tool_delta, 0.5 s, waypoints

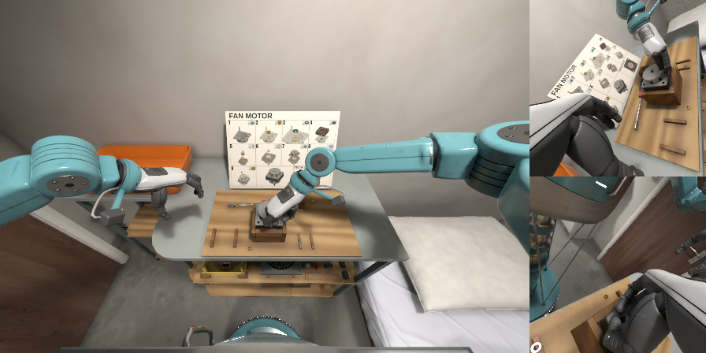R 42 472 253, -1 100 0, -93 -1 -38, 3, tips 17 33 106, 19 59 107, 7 44 64. L -207 374 255, 0 100 -1, -64 0 -77, 75, tips 15 -2 124, 24 -92 126, 6 -92 125. Base. Head 0 47. Camera 576, 0 73 68, 100 0 0

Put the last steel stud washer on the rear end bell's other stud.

R500500473500500500501t500499500i499502500m500499505 L500500500500500500499t500500500i500500500m500500500 B500500500 E501500
